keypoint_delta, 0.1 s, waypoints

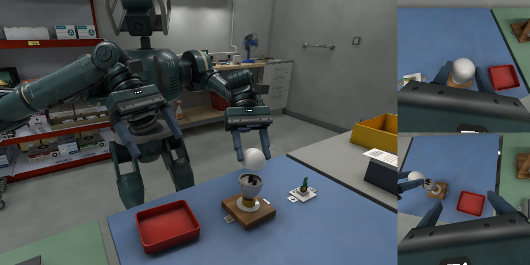R -88 209 444, 49 76 -42, -64 0 -76, 106. L 129 268 488, 8 70 -71, -99 0 -11, 54. Base. Camera 431, 0 39 92, 100 0 0

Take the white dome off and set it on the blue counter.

R569520510471499463533501537 L540520570509500501491500499 B500500500
